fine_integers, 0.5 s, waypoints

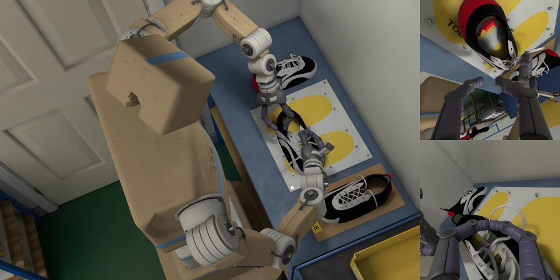R 458 40 85, 43 82 -39, 55 -57 -61, 0, tips 0 -7 131, 0 5 131. L 363 92 123, 0 -55 -83, 79 -52 34, 20, tips 0 18 146, 0 -18 146. Base. Camera 51 -580 1660, 5 43 -90, 92 -37 -12
45812,3991,8501,-20386,-3823,-8497,0,0,-731,13058,0,542,13143,36254,9151,12342,23340,11317,-3430,1983,0,1810,14639,0,-1833,14643,0,0,0

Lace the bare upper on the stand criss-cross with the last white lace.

45629,3822,10474,-18900,-6719,-12273,0,0,-424,12855,0,39,12841,36270,9142,12337,23330,11320,-3444,1977,0,1809,14644,0,-1821,14648,5,-5,0
